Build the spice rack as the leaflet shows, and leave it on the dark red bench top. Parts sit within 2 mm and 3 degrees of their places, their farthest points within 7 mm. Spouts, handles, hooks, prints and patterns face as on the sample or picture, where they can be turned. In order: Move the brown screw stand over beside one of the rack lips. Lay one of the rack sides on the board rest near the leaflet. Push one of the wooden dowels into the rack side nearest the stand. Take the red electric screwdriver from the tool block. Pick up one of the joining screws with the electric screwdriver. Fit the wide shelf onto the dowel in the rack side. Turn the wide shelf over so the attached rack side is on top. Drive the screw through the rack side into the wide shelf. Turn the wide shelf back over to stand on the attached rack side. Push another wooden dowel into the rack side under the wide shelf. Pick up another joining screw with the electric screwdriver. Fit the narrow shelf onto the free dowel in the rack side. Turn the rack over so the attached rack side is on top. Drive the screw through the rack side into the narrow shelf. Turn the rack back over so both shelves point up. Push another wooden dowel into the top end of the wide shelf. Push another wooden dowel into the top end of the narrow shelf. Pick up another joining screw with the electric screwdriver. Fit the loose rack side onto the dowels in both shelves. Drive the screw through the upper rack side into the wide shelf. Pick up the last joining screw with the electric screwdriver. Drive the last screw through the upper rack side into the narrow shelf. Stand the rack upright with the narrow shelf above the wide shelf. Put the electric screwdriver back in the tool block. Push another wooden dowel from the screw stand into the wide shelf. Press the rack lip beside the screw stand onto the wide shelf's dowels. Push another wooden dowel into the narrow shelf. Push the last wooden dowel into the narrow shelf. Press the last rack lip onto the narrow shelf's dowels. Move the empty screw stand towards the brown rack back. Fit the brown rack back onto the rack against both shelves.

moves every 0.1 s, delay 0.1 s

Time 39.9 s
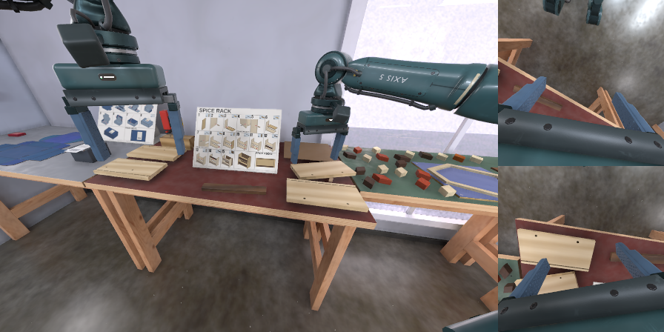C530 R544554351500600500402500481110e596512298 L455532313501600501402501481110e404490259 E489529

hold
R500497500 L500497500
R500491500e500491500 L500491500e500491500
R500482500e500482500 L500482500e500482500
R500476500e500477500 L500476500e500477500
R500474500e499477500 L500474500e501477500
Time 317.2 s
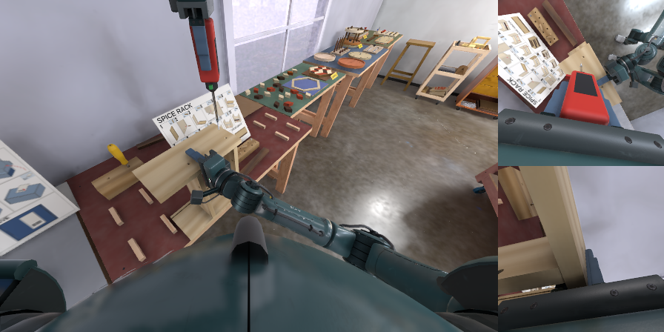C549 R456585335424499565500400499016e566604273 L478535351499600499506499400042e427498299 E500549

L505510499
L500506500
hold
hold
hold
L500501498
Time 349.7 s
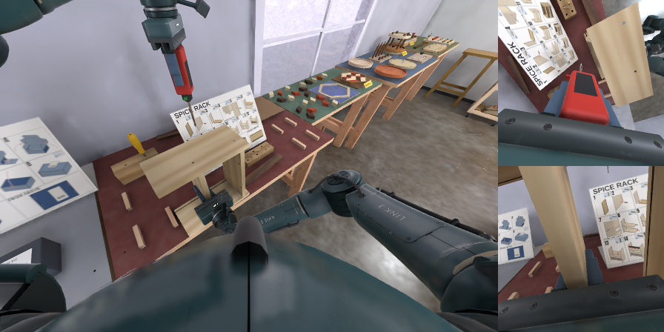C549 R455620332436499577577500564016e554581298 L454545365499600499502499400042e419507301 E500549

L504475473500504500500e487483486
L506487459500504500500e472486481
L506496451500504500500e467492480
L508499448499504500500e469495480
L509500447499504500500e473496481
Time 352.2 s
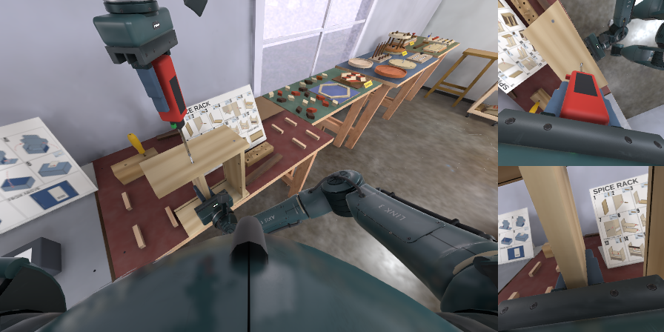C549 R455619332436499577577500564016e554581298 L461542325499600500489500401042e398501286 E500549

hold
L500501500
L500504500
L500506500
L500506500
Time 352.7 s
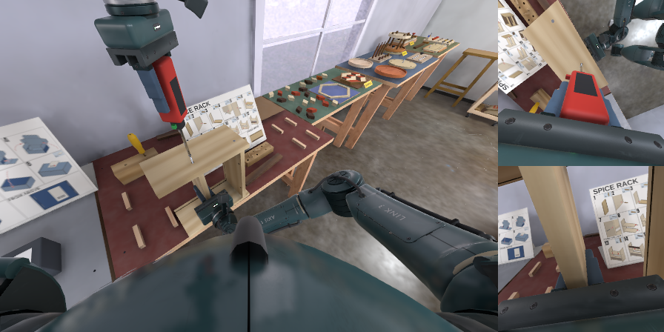C549 R455619332436499577577500564016e554581298 L461543325499600500488500401042e398501286 E500549

L500506500
L500506500
L499506500
L499508500
L499510500
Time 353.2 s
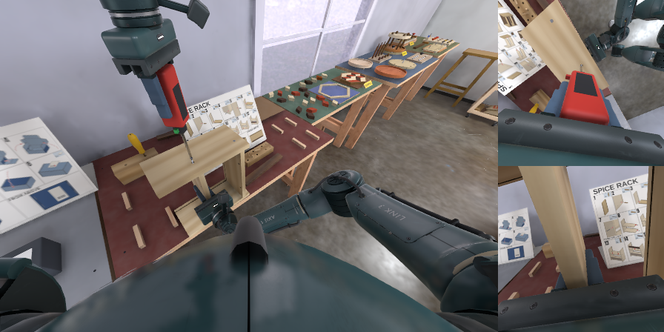C549 R455619332436499577577500564016e554581299 L461545325500600500489500401042e397502287 E500549

L499511500
L499511501
L499512501
hold
hold
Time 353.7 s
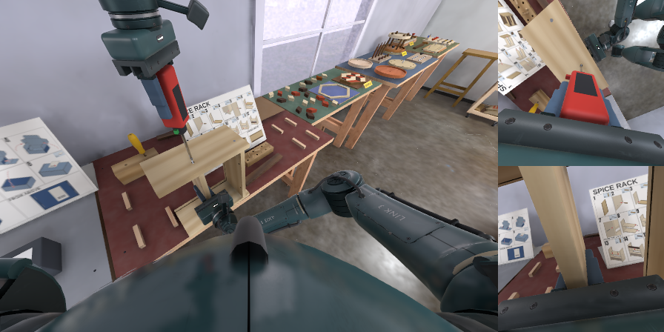C549 R455619332436499577577500564016e554581299 L461546325500600500489500401042e397502287 E500549

R499500500499500499500
hold
L499511501500501500500
hold
hold
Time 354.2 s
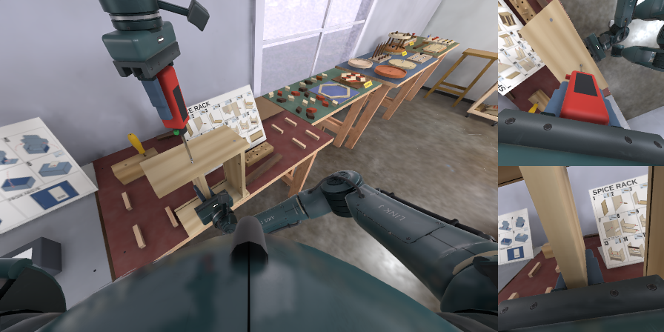C549 R455619332437499577577500563016e554581299 L460546325500600500489500401042e397503287 E500549

L499511502
hold
L499511501
L500511501
hold
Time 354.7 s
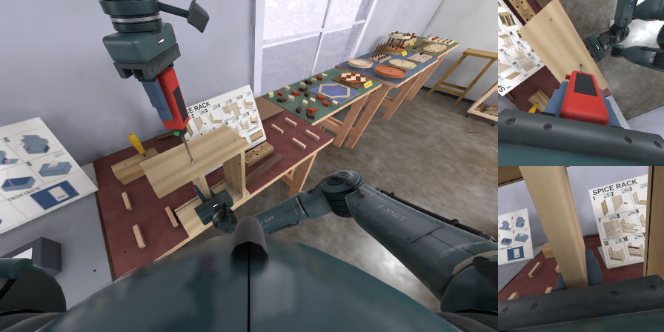C549 R455619332437499577577500563016e554581299 L460546325500600500489500401042e397503287 E500549

L499511502
L499511502
L499511501
L499512501
hold
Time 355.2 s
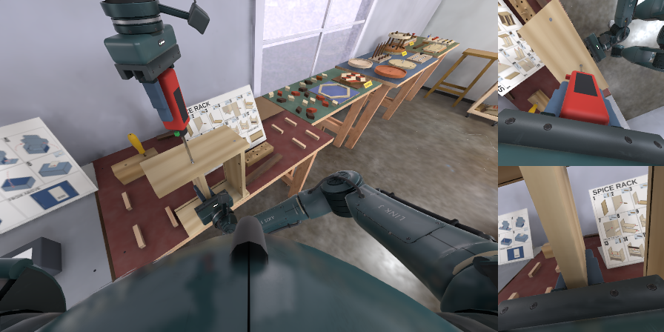C549 R455619332437499577577500563016e554581299 L460547325500600500489500401042e397503287 E500549

hold
hold
hold
L500511501
L500512501
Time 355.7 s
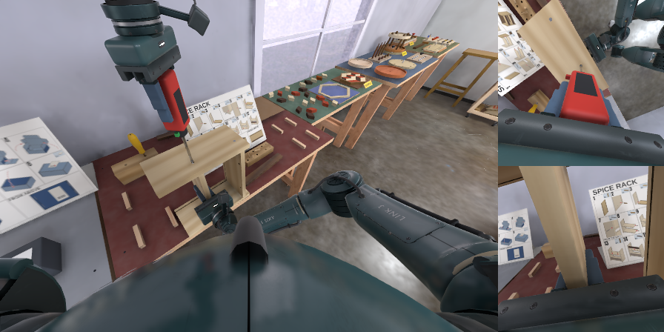C549 R455619332437499577577500563016e554581299 L460547325500600500489500401042e397503287 E500549

hold
hold
hold
L499512502
hold
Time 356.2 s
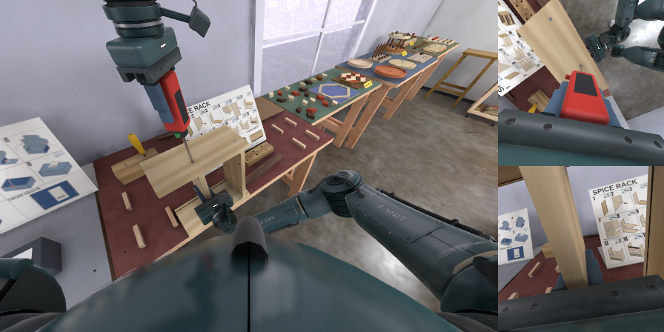C549 R455619332437499577577500563016e554581299 L461548325499600500489500401042e397503287 E500549

hold
hold
L499512501
hold
hold
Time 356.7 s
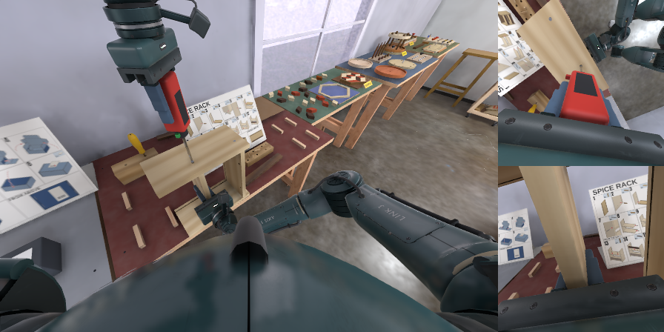C549 R455619332437499577577500563016e554581299 L460548325500600500490499401042e397503287 E500549

hold
hold
hold
L499511501
hold
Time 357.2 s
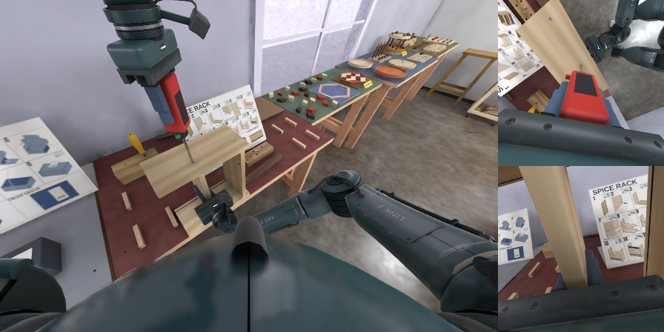C549 R455619332437499577577500563016e554581299 L460548325500600500490500401042e397504287 E500549

hold
hold
hold
L500512501
L500514501
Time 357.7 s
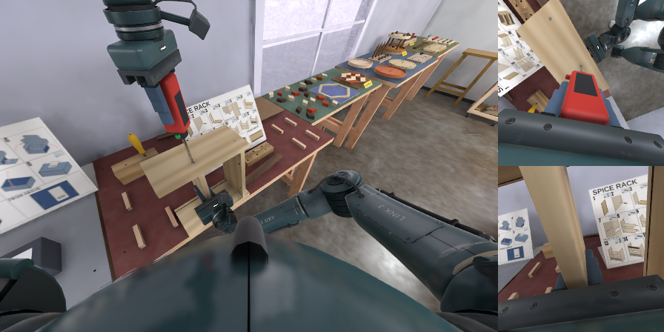C549 R455619332437499577577500563016e554581299 L460549325500600500490500401042e396504287 E500549

L499516501
L499517502
L499518502
hold
hold
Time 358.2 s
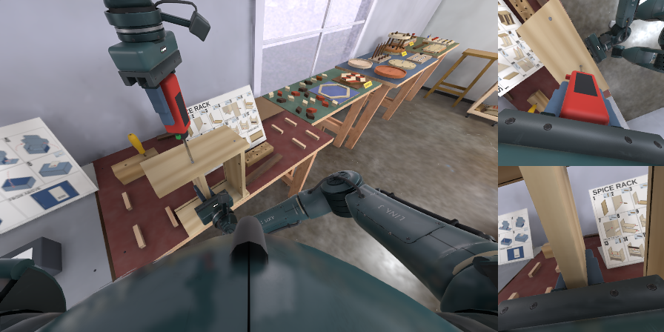C549 R455619332437499577577500563016e554581299 L460549325500600500490500401042e396504287 E500549

L499518502
hold
L499518502
hold
hold
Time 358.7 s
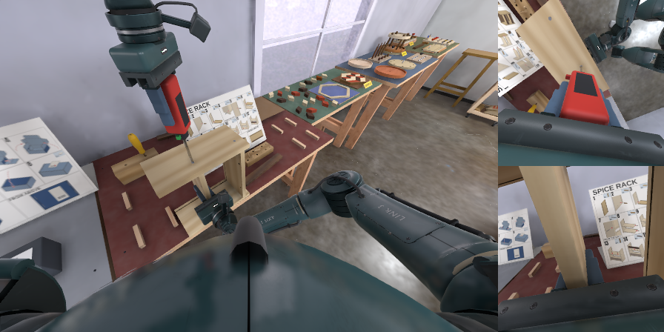C549 R455619332437499577577500563016e554581299 L460549325500600500490500400042e396504287 E500549

L499518501
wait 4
L499519502
hold
L499518502
hold
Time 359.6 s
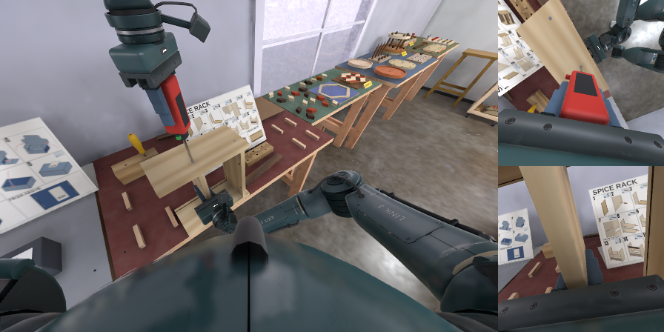C549 R455619332437499577577500563016e554581299 L460549325500600500490500400042e396504287 E500549

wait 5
L499515502
L500510502
L500500502
L499489501500503500500
L495475503501506500500
L491465505501509500500
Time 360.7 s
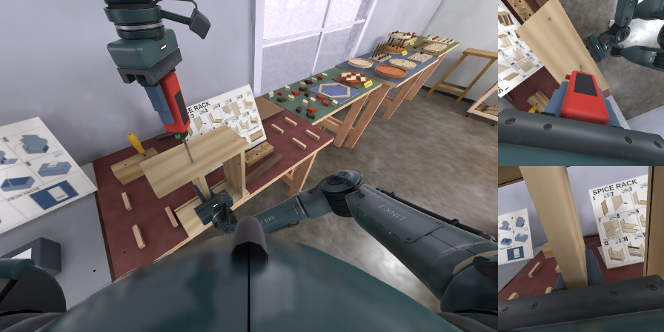C549 R455619331437499577577500563016e554581298 L460546325500600499487499401042e397503286 E500549

L484461508500516500500
L477463512500522500500e501488493
R499496500 L473474514500525500500e498490491
R499492500 L471490515500527500500e495495491
R499484500 L469511516500527500500e489504493
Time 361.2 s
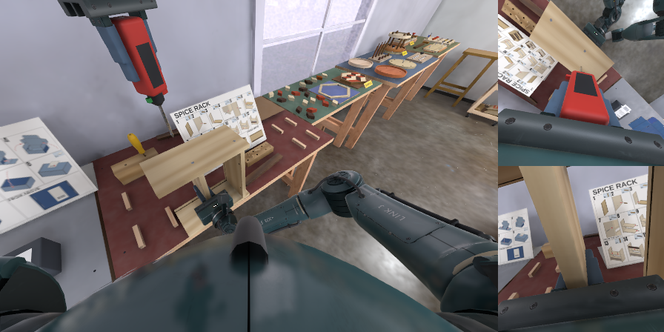C549 R455619332437499577577500563016e554581298 L451530330500600499457499410042e397499284 E500549

R500477500501500501500 L468526516500527500500e484515497
R501469498501500503500 L468534516500527501500e483522499
R504463496498499505500 L468536516500527500500e484523499
R506455492494498509500 L468536516500527500500e486522499
R507452490492498513500 L469535516500527500500e488521499
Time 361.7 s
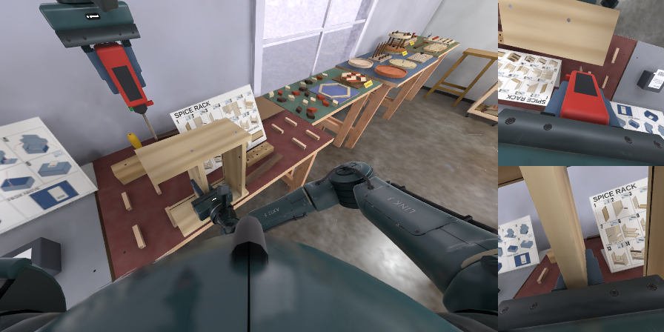C549 R456608330436502577577509564016e559576301 L434543339500600498419499441042e390507282 E500549

R508459491490498515500 L469535516501527500500e489520499
R510469495489499515500 L468535516501527500500e491519499
R511483499489499515500 L468536516500527500500e493518500
R511492502490498515500 L468536516500527500500e495517501
R511497504489498514500 L468535517500527500500
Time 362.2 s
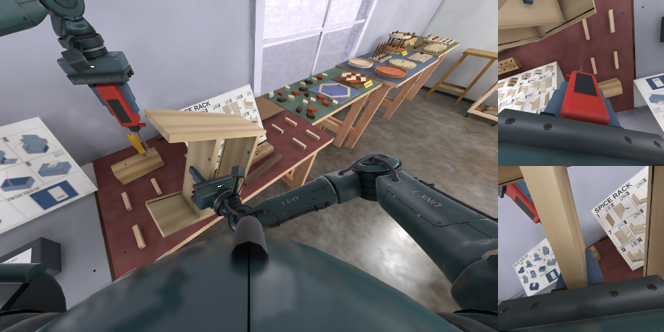C549 R461591327433501574565549558016e571574301 L414565349500600498400499493042e384520282 E500549

R511498503488499513500 L468535516500527500500
R512497503488499514500 L469535516500528500500
R512497503488498514500 L468534516501528500500
R512497504488499513500e516503493 L469534517501527500500
R511497503488499513500e514503493 L471532516501525500500
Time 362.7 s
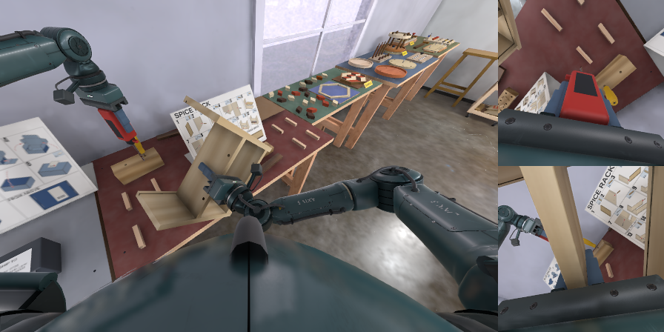C549 R467591329430502571547577544016e579577297 L398583357500600497407501538042e384527285 E500549

R511497503488499513500e515504491 L478525512500520501500
R512497503487499513500e515504490 L486515508500513501500
R513497504487499513500e514504490 L494506504501507500500
R512497503487499514500e514505489
R511497503487499514500e513505489
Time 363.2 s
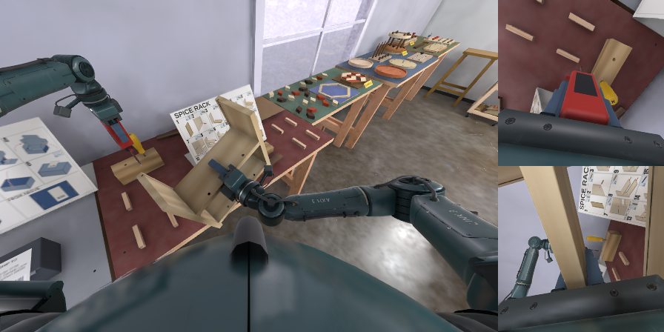C549 R473591331427503569523595520016e588579292 L388596363499600497423501564042e388533289 E500549

R511497503488499513500e512505489
R509497503491499510500e509504491
R506497502494500507500e505502494
Re502501498 L500498499
R501496500500500501500
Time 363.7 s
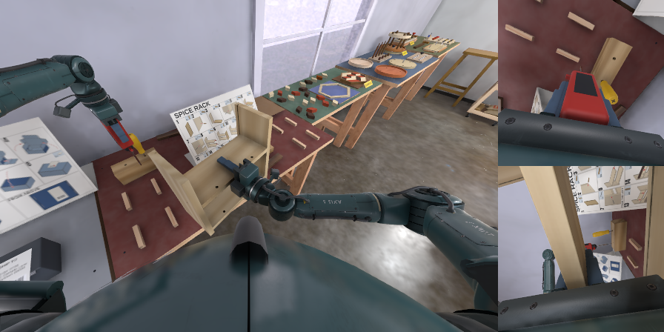C549 R478592333425502567501600499016e593582286 L388596363499600498424501565042e388533289 E500549

hold
hold
hold
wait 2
R500496498 L501498500
hold
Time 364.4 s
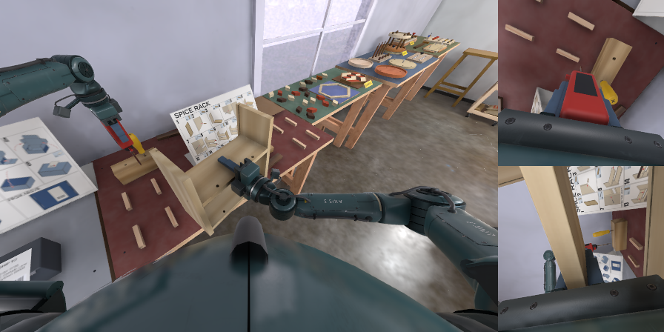C549 R478591333425502566501600499016e593581286 L388595363499600498424501565042e388533289 E500549

L500498499
hold
L500498499
B500501499
B499505497
B498511495
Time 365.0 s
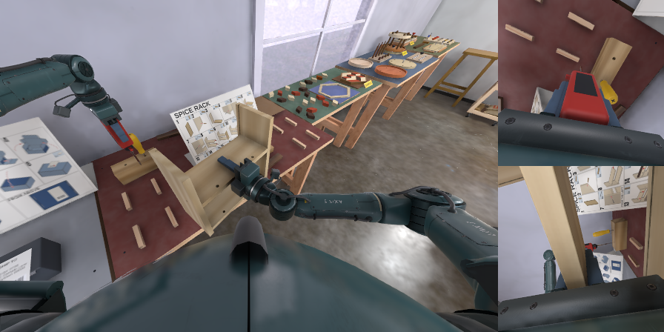C549 R478591333425502566501600499016e593581286 L388595363499600498424501565042e388533289 E500549

B496517492
B495521489
B494526487
B493530485
B492533483
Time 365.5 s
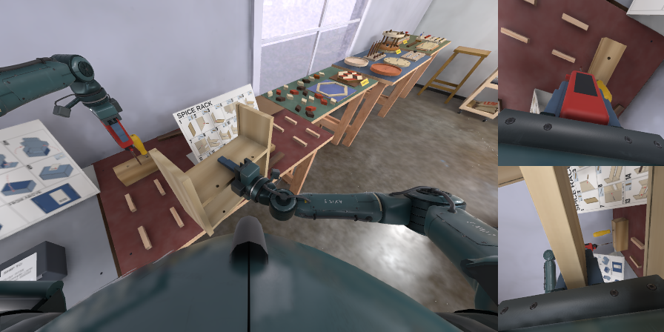C549 R478591333425502566501600499016e593581286 L388595363499600498424501565042e388533289 E500549

B491535482
B491536482
B492536482
B492536482
B492535482
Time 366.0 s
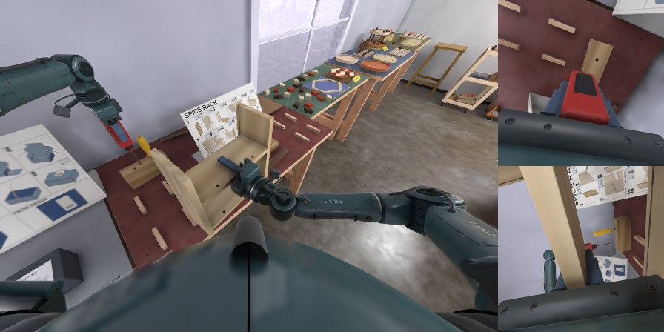C549 R478591333425502566501600499016e594581287 L388595363499600498424501565042e388533289 E500549

B492532484
B493528486
B494525487
B496520489
B497515492
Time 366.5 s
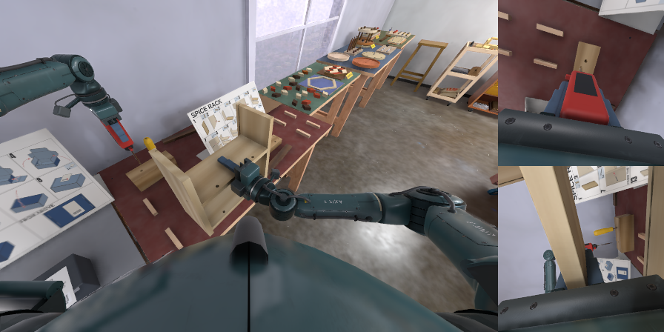C549 R478591333425502566501600499016e593581286 L388595363499600498424501565042e387533289 E500549

B498509496
B499504498
hold
hold
hold
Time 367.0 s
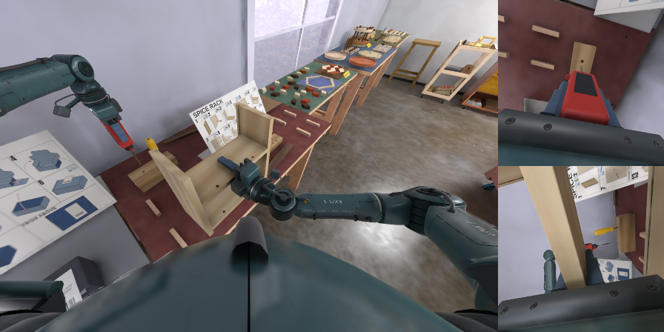C549 R478591333425502566501600499016e594581286 L388595363499600498424501565042e388533289 E500549

hold
R500491499500500500500 L500490498
R500483499 L499480498
R500473499 L499468497500499500500
R500468498 L498462496500498500500
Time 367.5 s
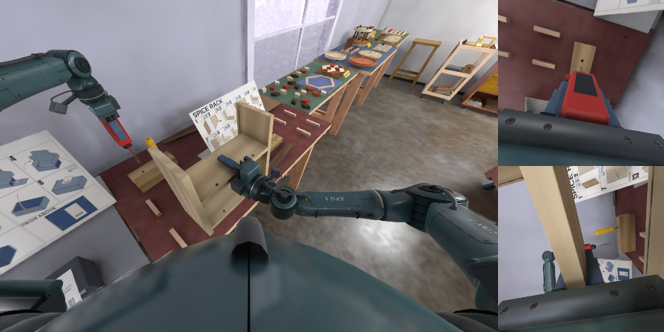C549 R478587333425503567502600497016e594578289 L387590363499600498424501564042e388530288 E500549

R500471499 L499466496
R500478499 L499476497
R500488500 L500487498
hold
hold
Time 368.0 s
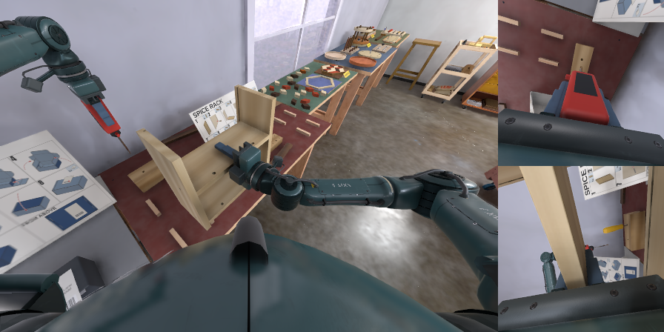C549 R478577333425503566502600498016e595573292 L387577362499600498422501563042e387527288 E500549

hold
hold
R501498499 L500500499
R501504499e500505502 L500506499e500505499
R500513499e500514502 L500515499e500514499
R500521499e500521500 L500521500e500521500
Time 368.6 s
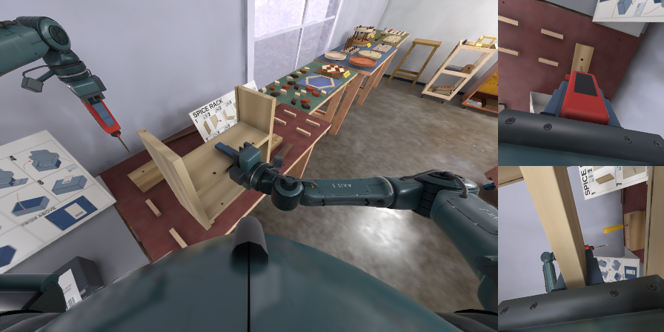C549 R478578333425502566501600498016e595573292 L387578362499600498422501563042e387526288 E500549

R500523499e500524498 L500524500e499522500
R501521499e500522499 L501522499e499521499
R500517499e500520500 L501520499e499520499
R500514500e500518501 L500517499e500518499
R500510499e500516502 L500512499e500516500
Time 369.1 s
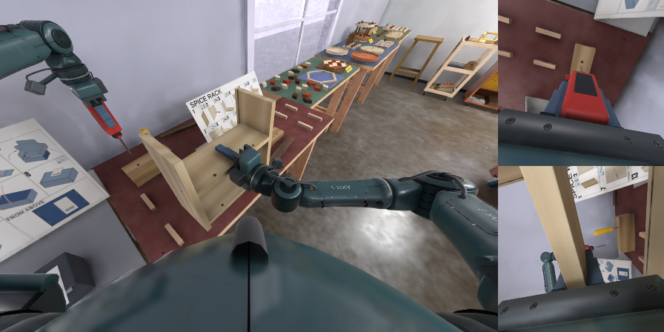C549 R478580333425502566501600498016e594575291 L387580362499600498423501563042e387528288 E500549

R501503499e501509503 Le501511500
hold
R500496499502500501500
L500499499
hold
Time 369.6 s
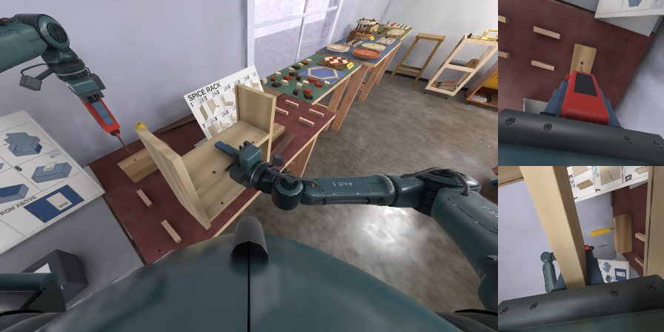C549 R478577333425502566501600499016e595572292 L387577362499600498423501563042e388526288 E500549

hold
B498502500
B492508500
B483516501
B477522501
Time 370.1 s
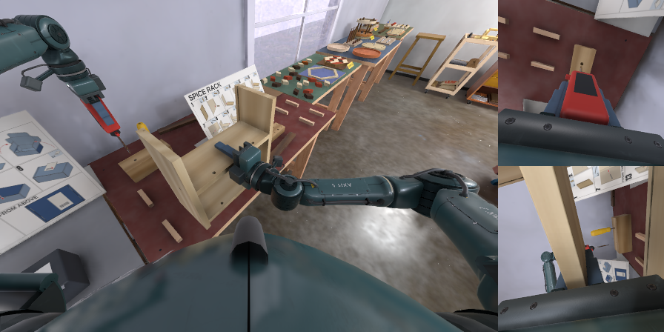C549 R478577333425502566501600499016e594573291 L387577362499600497423501563042e387526287 E500549

B477522501
B482518500
B491509500
hold
hold
